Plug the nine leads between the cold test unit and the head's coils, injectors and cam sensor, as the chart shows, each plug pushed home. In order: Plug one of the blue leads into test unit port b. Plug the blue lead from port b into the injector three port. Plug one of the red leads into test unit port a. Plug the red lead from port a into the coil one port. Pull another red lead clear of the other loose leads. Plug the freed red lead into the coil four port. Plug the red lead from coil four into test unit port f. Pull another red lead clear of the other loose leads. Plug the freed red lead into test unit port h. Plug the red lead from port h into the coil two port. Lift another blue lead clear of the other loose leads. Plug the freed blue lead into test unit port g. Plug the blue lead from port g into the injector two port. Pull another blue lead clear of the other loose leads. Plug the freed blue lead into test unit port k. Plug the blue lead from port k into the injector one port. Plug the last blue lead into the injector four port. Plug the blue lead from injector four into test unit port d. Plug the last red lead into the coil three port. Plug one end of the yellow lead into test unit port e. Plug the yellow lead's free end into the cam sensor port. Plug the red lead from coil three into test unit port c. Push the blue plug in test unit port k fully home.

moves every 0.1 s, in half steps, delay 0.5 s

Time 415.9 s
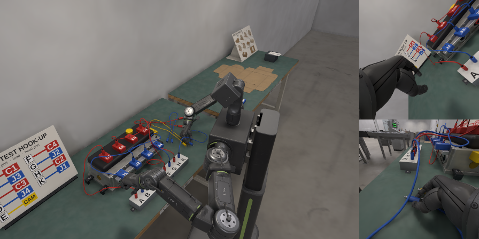C536 R516785578539579453424500435002t513527604i513548605m506537555r492534550l482533545e580720632 L447729435468595500575525439015t512480604i513442605m505464562r492466556l482467550e538712381

R475452532l500501499
R478456528t501509497
R484464523
R489478514
hold
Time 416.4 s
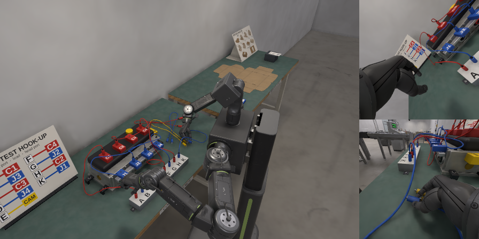C536 R514781582539579453423500436003t513527604i513548605m506538553r492536547l482534543e579718633 L447729435468595500575525439015t512480604i513442605m505464562r492466556l482467550e538712381

R499496502
hold
hold
hold
hold
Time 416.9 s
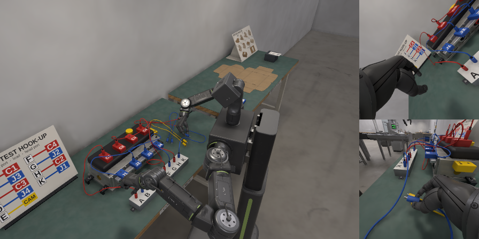C536 R510774587539579453423500436004t512526604i514548605m506538553r492536547l481535542e578717633 L447729435468595500575525439015t512480604i513442605m505464562r492466556l482467550e538712381

R501500498
hold
hold
Rt502510497
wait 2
R501474498500498504500
R501446498500498507500
R498414492500496514500
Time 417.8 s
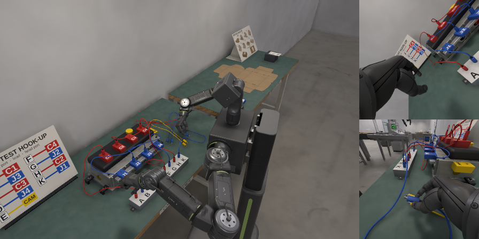C536 R509773587540579453423500436004t512526604i514548605m506538553r492536547l481535542e578717633 L447729435468595500575525439015t512480604i513442605m505464562r492466556l482467550e538712381

R494392487500494519500
R486378477500492523500t502511497i501490496e511470502
R478372467500492526500t502513496i501488495e500468504
R468372457501492529500t503515495i502486494
R463376446503492530500t503518494i503484494
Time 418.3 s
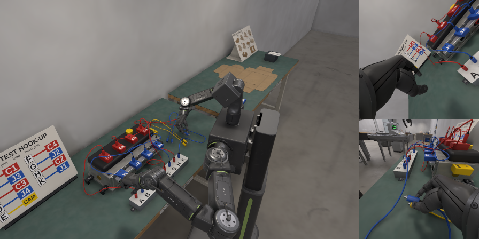C536 R509769587538580453424498435004t513526604i514548606m506538553r492536547l481535542e580715633 L447729435468595500575525439015t512480604i513442605m505464562r492466556l482467550e538712381

R455384436503492533500t502520492i503482492
R447392430504492535500t502521491i502480490
R441402421503492537500i500479490
R435410415505492538500e424466490
R432422408506492539500t503520492i504480491
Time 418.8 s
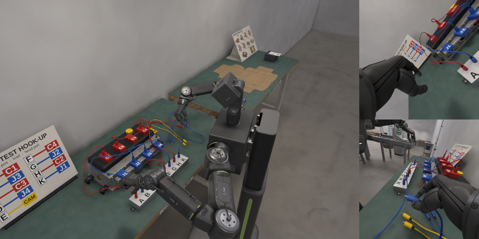C536 R505747582527585456428487432004t514526604i514548605m506538553r492536547l481535542e581711633 L447729435468595500575525439015t512480604i513442605m505464562r492466556l482467550e538712381

R427432405508492540500
R423442400508492540500
R422450398510492541500
R420460394512494541500e400460457
R418470393514494542500e402456449
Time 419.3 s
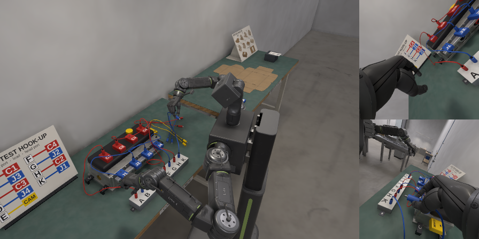C536 R493725568509591460437474427003t514528604i513548605m506538553r492536547l481535542e569705633 L447729435468595500575525439015t512480604i513442605m505464562r492466556l482467550e538713381

R417480392514494542500e403454440
R417488392516496543500
R417498392516496543500
R417506392519496542500t500520492i504479490
R417518392520496543500e418464412
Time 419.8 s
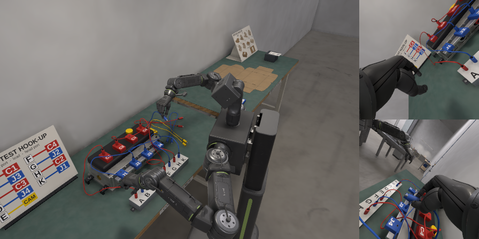C536 R476714548486593467450464421003t515528604i513548605m506538553r492536547l481535542e549698627 L447729435468595500575525439015t512480604i513442605m505464562r492466556l482467550e537713381

R418526393522496544500e422466402
R419538395525496544500e427474398
R422546398526498542500t497520492
R426560400527498543500t494521492i504481491
R428572403527498543500t490521492
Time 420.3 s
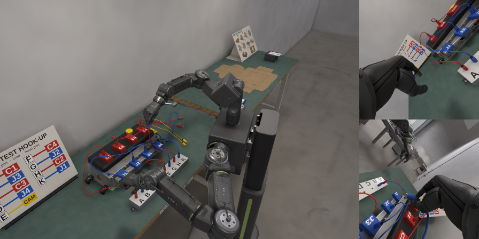C536 R455712525459588478465462414003t516527604i513548605m506538553r492536547l481535542e526688610 L447729435468595500575525439015t512480604i513442605m505464562r492466556l482467550e538712381

R436586410528498541500
R445598418530498540500t486524491i503486493
R458608431529498537500t485526490i502489494
R469610443528498531500e468622438
R483602456524500526500t492530490i502489494e481624451
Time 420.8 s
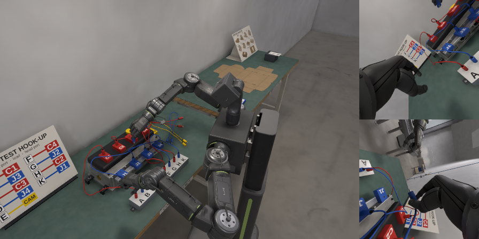C536 R439719507438578490476469408003t523526604i514545604m506538553r492536547l481535542e514685593 L447729435468595499575525439015t512480604i513442605m505464562r492466556l482467550e538713381

R490588478519502519500t502517493i500491495e495616471
R498560496510502514500t506511496e501580487
Rt504494504i498508505m500499510r500498509l501498508e501542494
R502512504502500504500t505496504
Rt505498504i499505504
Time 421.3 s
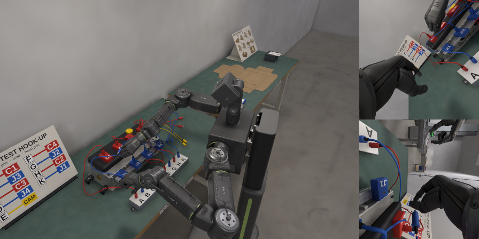C536 R427740491419559504484485402000t510534602i517537601m506538553r492536547l481535542e502708575 L447729435468595499575525439015t512480604i513442605m505464562r492466556l482467550e538713381

Rt504502502
Rt502503500
Rt503511496i502489496m500500499r500500499l500500499
Rt503514494i502485494m500500497r500500497l501500498
R503488502t502511496i501489496r500500498
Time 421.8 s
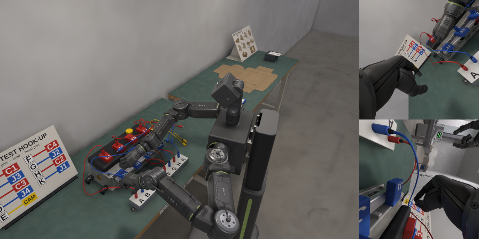C536 R425750490415553508484490402000t510533604i514542605m506537561r492534555l482532549e502718573 L447729435468595500575525439015t512480604i513442605m505464562r492466556l482467550e538713381

R503468499t502501499i499498499m500500499e500494500
R503440499t502489500i498511500m500500502r500500502l500500501e499478502
R502408501t502485500i498518501
R503386502
R503372502i499509500l500500501
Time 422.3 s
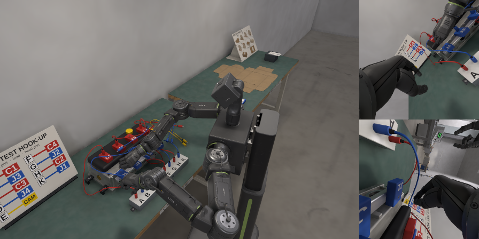C536 R425750490415553508484490402000t511536604i516542605m506537561r492534554l482533549e502718573 L447729435468595500575525439015t512480604i513442605m505464562r492466556l482467550e538713381

R504376500t500498500
R504394500
R503424502
R503456502
R502478501
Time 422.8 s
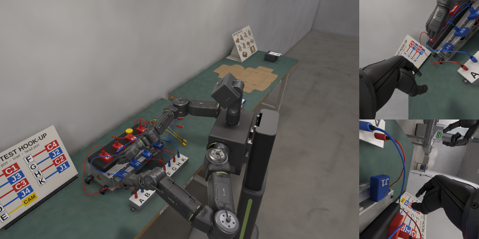C536 R425735490415553509484490402013t512521604i513558606m506537562r492534555l482533550e502708574 L447729435468595500575525439015t512480604i513442605m505464562r492466556l482467550e538713381

hold
hold
hold
hold
R503500502
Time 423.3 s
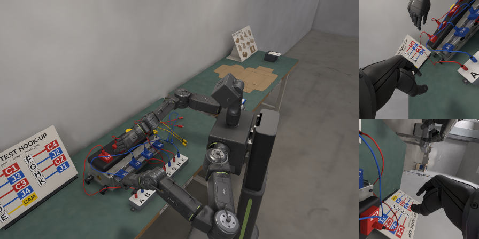C536 R426718490415553509484490402014t512520604i513558606m506537562r492534555l482532550e503698573 L447729435468595500575525439015t512480604i513442605m505464562r492466556l482467550e538713381

hold
R504500505
hold
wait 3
B500503498
B501511489
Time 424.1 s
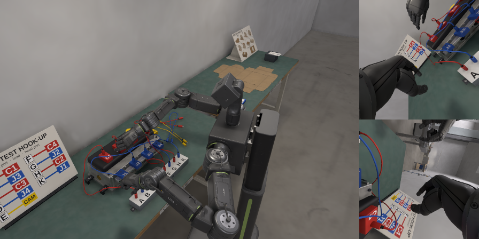C536 R425717490415553508484490402014t512520604i513558606m506537562r492534555l482532550e503698574 L447729435468595500575525439015t512480604i513442605m505464562r492466556l482467550e538713381

B504524477
B506536466
R497502493 B507545457
B508550452
B509551452
B508547455
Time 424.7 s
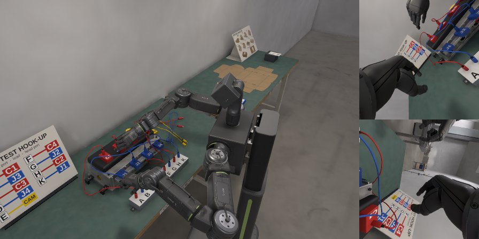C536 R425717491415552510482490402014t512520604i513558606m506537562r492534555l482532550e503698571 L445729436468595500574525438015t512480604i513442605m505464562r492466556l482467550e531713378

B506539461
B505529472
B503517485
hold
hold
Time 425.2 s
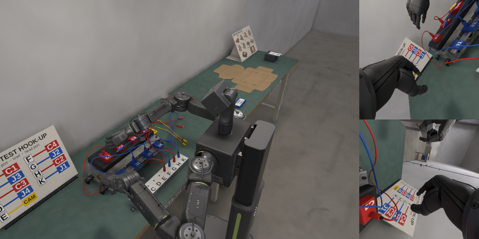C536 R412717493418553523468490406014t512520604i513558606m506537562r492534555l482532550e502698563 L423730435469595505564525428015t512480604i513442605m505464562r492466556l482467550e504713368

hold
hold
hold
hold
hold
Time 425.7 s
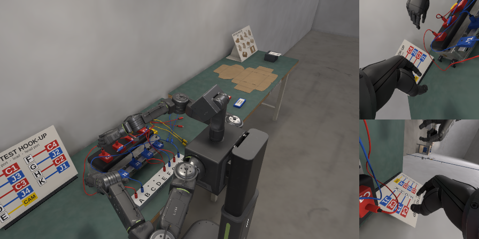C536 R405717496420553530460490409014t512520604i513558606m506537562r492534555l482532550e501698558 L411729438469595508558525422015t512480604i513442605m505464562r492466556l482467550e486713363

hold
hold
hold
hold
R506492506497508489500
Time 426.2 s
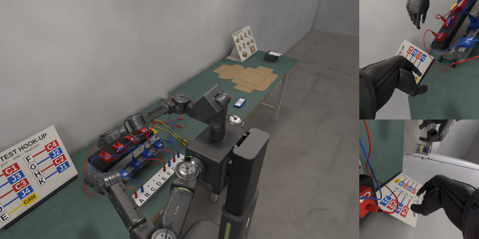C536 R405717496420553530460490409014t512520604i513558606m506537562r492534555l482532550e501698558 L411730438469595508558525422015t512480604i513442605m505464562r492466556l482467550e486713363

R511486512492514479500
R514480516488520469500
R516480517486524465500
R516480517486526463500
R517482518484528464500
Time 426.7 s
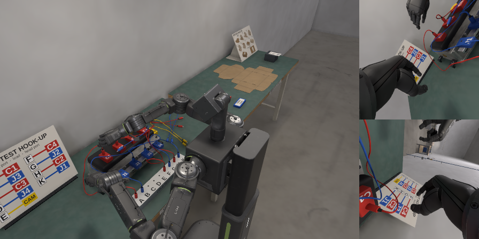C536 R405717496420553529460490409014t512520604i513558606m506537562r492534555l482532550e501698558 L412729438469595508558525422015t512480604i513442605m505464562r492466556l482467550e486713363

R518484516483530466500e498464473
R517484518485532467500e502456471
R517486518484532469500e501462472
R516486519483534471500
R516488519482536472500
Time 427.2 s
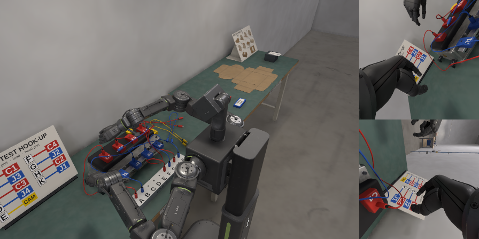C536 R407715499436569535446493416014t512520604i513558606m506537562r492534555l482532550e501692555 L412729438469595508558525422015t512480604i513442605m505464562r492466556l482467550e486713363

R515490521484536473500
R516490519483536475500e499480476
R516492519483538478500e502474478
R518494521482540479500e504476482
R517494522483540482500
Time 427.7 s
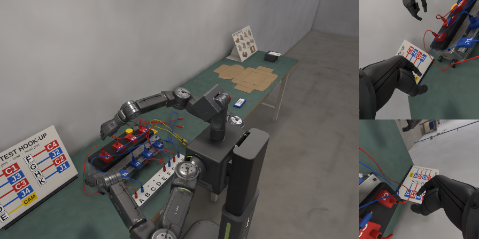C536 R411713503465586536427499432014t512520604i513558606m506537562r492534555l482532550e501685550 L412729438469595508558525422015t512480604i513442605m505464562r492466556l482467550e486713363

R517496522482540484500
R517498522483542485500e504486490
R517500522482542487500e505480492
R517500522481542488500e507480497
R517500522482544491500
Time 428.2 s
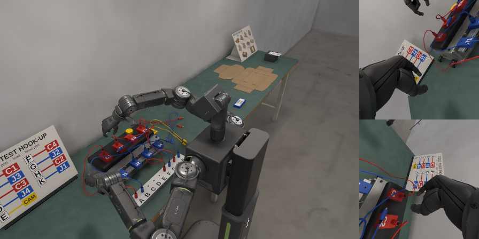C536 R415712507489595531411505454014t512520604i513558606m506537562r492534555l482532550e501681546 L412729438469595508558525422015t512480604i513442605m505464562r492466556l482467550e486713363

R517502522483544494500
R518504521483544494500
R518506521483544497500
R518508521484544499500
R518510521483544501500
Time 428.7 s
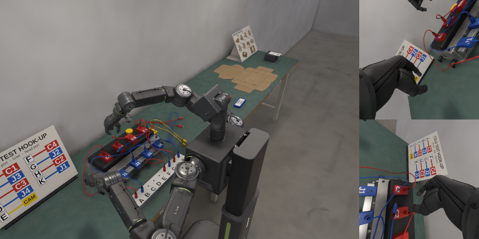C536 R418712511505598520403509478014t512520604i513558606m506537562r492534555l482532550e502678546 L412729438469595508558525422015t512480604i513442605m505464562r492466556l482467550e486713363

R519512519483544504500
R517514518483544504500
R517516518486544508500e516488519
R516520517485544509500e518482516
R517522515485544512500e518482516
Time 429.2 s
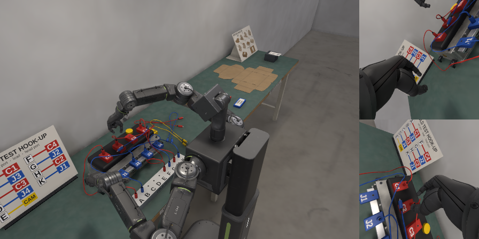C536 R421713515512599503401512511014t512520604i513558606m506537562r492534555l482532550e505676550 L412729438469595508558525422015t512480604i513442605m505464562r492466556l482467550e486713363

R517524515484544514500e517486515
R516528512486544515500
R516532512487542518500
R514536508488542519500
R512540507489540521500
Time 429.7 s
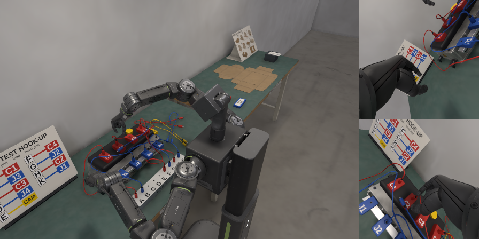C536 R424717518506599489409510540014t512520604i513558606m506537562r492534555l482532550e508674555 L412729438469595508558525422015t512480604i513442605m505464562r492466556l482467550e486713363

R510544504491538522500
R508544503492534521500
R506532501493524515500
R504518500
R504506500498506503500
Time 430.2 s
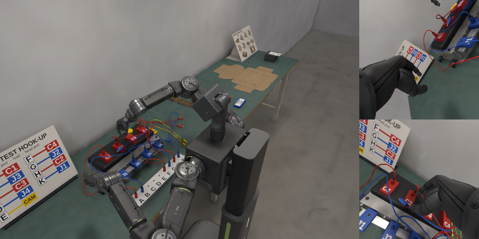C536 R426723520489597480424505565014t512520604i513558606m506537562r492534555l482532550e511672558 L412729438469595508558525422015t512480604i513442605m505464562r492466556l482467550e486713363

hold
hold
hold
R497512498
R489526495
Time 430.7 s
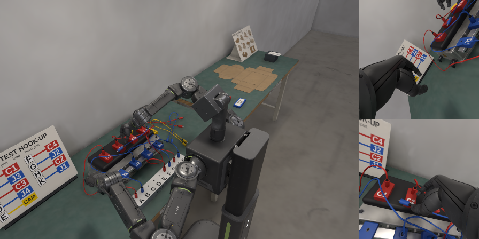C536 R426730520475594479437500577014t512520604i513558606m506537562r492534555l482532550e511673558 L412729438469595508558525422015t512480604i513442605m505464562r492466556l482467550e486713363

R485540493499502502500e479518485
R483546494
R488544493
R493538496e482532496
R498534496e485536502
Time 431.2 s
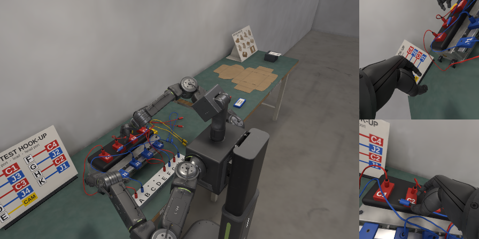C536 R426732520474594479437500578014t512520604i513558606m506537562r492534555l482532550e510674558 L412729438469595508558525422015t512480604i513442605m505464562r492466556l482467550e486713363

R499530497e485536505
R499522497e489526503
R501512498e493516500
hold
Rt500503500i499496500
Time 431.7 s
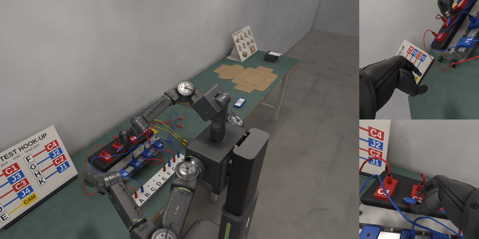C536 R423740519474594479438500579014t512520604i513558606m506537562r492534555l482532550e507678556 L412729438469595508558525422015t512480604i513442605m505464562r492466556l482467550e486713363

Rt501505500i500494500
Rt500505500i500494499e497512505
Rt500504500i501493499
Rt500503500i501495500
Rt500503500i500496500
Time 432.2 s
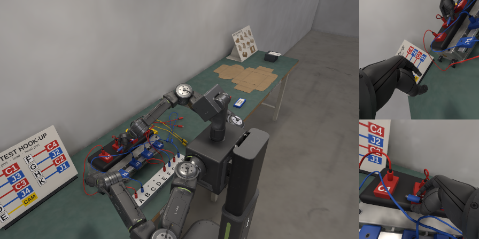C536 R422744518473594479438500579014t512521604i513558606m506537562r492534555l482532550e505683557 L412729438469595508558525422015t512480604i513442605m505464562r492466556l482467550e486713363

Rt500503499i500497499
Rt501512496i501489495m500500498r500500498l500501498
Rt502519493i503482492m500500497l501500498
Rt502521492i503481491r500500497l501500498
Ri504481491m500500497l501500498
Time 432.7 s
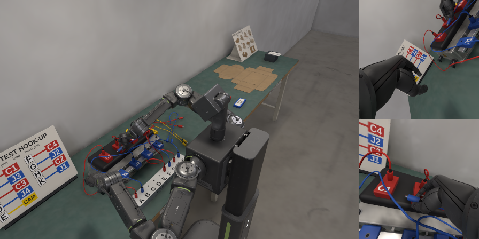C536 R422744518473594479438500579005t513526605i513550606m506537562r492534555l482532550e505684557 L412729438469595508558525422015t512480604i513442605m505464562r492466556l482467550e486713363

Rr500500498l500500498
Rt504520492i501480491m500500497r500500498l500500498
Ri504481491r500500498l500500498
hold
Rm500500498r500500498l500500498
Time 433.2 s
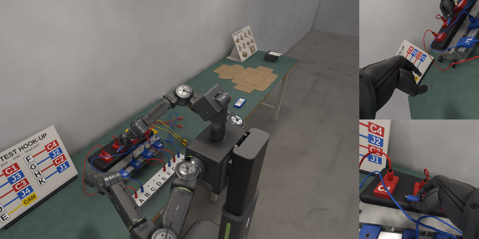C536 R422744518473594479438500579002t512528604i517549605m506537559r492534553l483533548e505684558 L412729438469595508558525422015t512480604i513442605m505464562r492466556l482467550e486713363

R503496502
R508482505
R514466508t504520492m500500498r500501498l500501499
R519446514
R524434518
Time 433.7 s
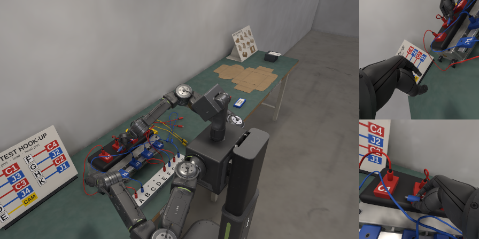C536 R422744518473594479438500579002t512528604i513549605m506537556r492534550l482533545e505684557 L412729438469595508558525422015t512480604i513442605m505464562r492466556l482467550e486713363

R524434518
R521442515
R515462510m500501500r499501499l500501500
R508480505
hold
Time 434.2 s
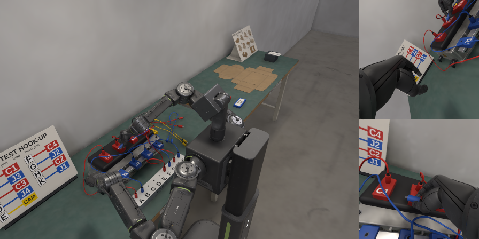C536 R424737520473594479438500579002t512528604i513549605m506537553r492535547l482534543e508681560 L412729438469595508558525422015t512480604i513442605m505464562r492466556l482467550e486713363

hold
hold
hold
hold
R503498499
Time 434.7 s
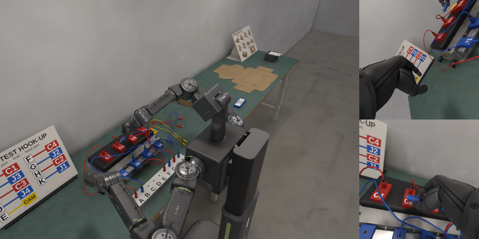C536 R427730522473594479438500579003t512528604i513549605m506538553r491535547l482535543e511677562 L412729438469595508558525422015t512480604i513442605m505464562r492466556l482467550e486713363

R503496499
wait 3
R514490516e513492510
R526480535499500502500e529484525
R541466559498500503500
R552456575497498505500
R565452592497498505500
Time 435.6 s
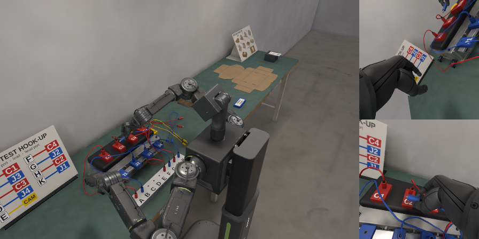C536 R427729522473594479438500579003t512528604i513549605m506538553r491535547l482535543e511677562 L412729438469595508558525422015t512480604i513442605m505464562r492466556l482467550e486713363

R571454605496498507500e601492584
R576462616496498507500e611502586
R578470621495496508500e621512582
R580480625495496508500
R580484625493496507500
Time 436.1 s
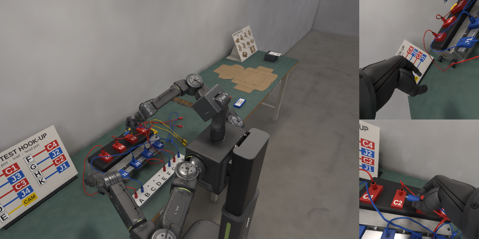C536 R433724531471593478438500578003t513528604i513549605m506538553r491535547l482535543e518675569 L412729438469595508558525422015t512480604i513442605m505464562r492466556l482467550e486713363

R580490625492496509500
R580494625492496509500e628550549
R577502626492496509500e625554538
R577508626492494509500e620558527
R574516626492496509500e613560519
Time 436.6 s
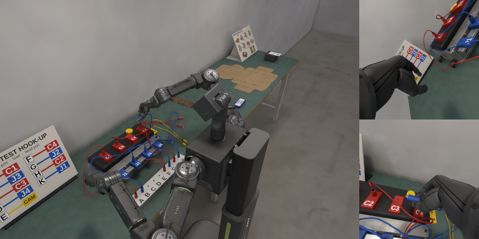C536 R450717557466590473436499577003t513528604i513549605m506538553r491535547l482535543e546677588 L412729438469595508558525422015t512480604i513442605m505464562r492466556l482467550e486713363

R574522626492496509500e602558510
R573532625492496509500
R569540623491496506500
R569550620491496506500
R565556618494496506500
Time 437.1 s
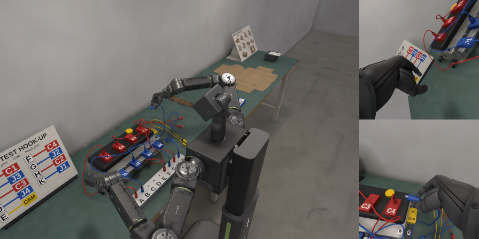C536 R464717580462586467433499575003t513528604i513549605m506538553r491535547l482535543e567686596 L412729438469595508558525422015t512480604i513442605m505464562r492466556l482467550e486713363

R561556611494496506500
R555554600495498504500
R547546583495498504500
R537536565
R524522541
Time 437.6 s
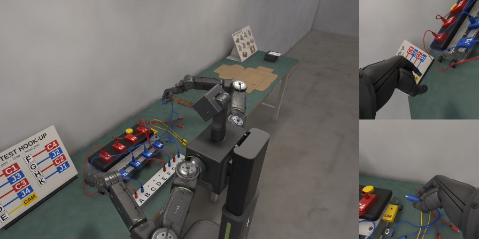C536 R479726607458581460431500572003t513528604i513549605m506538553r491535547l482535543e588700596 L412729438469595508558525422015t512480604i513442605m505464562r492466556l482467550e486713363

hold
hold
hold
hold
hold
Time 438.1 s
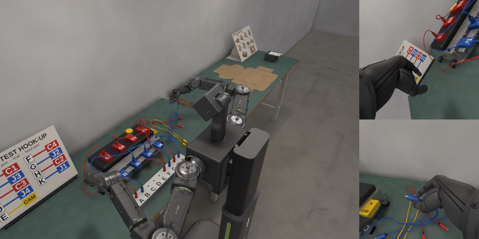C536 R488735624456579456430500571003t513528604i513549605m506538553r491535547l482535543e592705595 L412729438469595508558525422015t512480604i513442605m505464562r492466556l482467550e486713363

hold
R499498497
hold
hold
hold
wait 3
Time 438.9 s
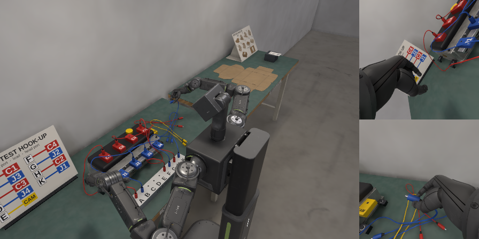C536 R488735624456579457430500571003t513528604i513549605m506538553r491535547l482535543e592705595 L412729438469595508558525422015t512480604i513442605m505464562r492466556l482467550e486713363

R517478496
R535456496
R555428494
R570414494
R568412493
R562420491500498500500
R553426491
R550430491502498501500
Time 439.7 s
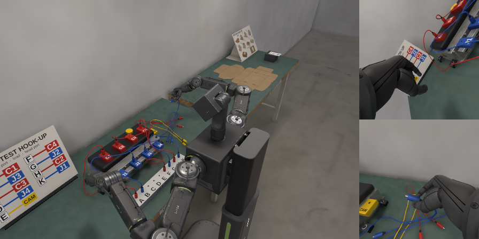C536 R492730624456579457430500571003t513528604i513549605m506538553r491535547l482535543e596705594 L412729438469595508558525422015t512480604i513442605m505464562r492466556l482467550e486713363

R543428484504494500500
R538428477507492500500
R534426472509488501500
R531426470509488501500
R524426465512486500500
